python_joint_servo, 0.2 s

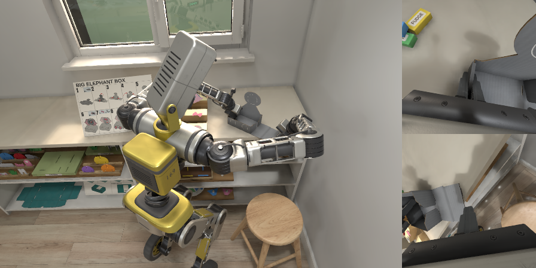R joints 99 53 -124 79 -48 46 11, 537 -271 22, 21 48 -85, -7 -86 -50, 0. L joints 97 7 -123 75 -115 48 82, 607 13 25, 59 -5 -80, -9 -100 0, 6. Torso joints 284. Base. Camera -441 -517 923, 59 45 -67, 57 -82 -5
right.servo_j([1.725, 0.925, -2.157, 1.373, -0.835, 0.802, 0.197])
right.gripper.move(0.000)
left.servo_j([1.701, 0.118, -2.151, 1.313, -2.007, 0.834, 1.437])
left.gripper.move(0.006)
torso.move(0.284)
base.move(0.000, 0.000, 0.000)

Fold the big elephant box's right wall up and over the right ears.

right.servo_j([1.725, 0.925, -2.157, 1.372, -0.836, 0.803, 0.195])
left.servo_j([1.696, 0.115, -2.156, 1.313, -2.027, 0.829, 1.456])
left.gripper.move(0.000)
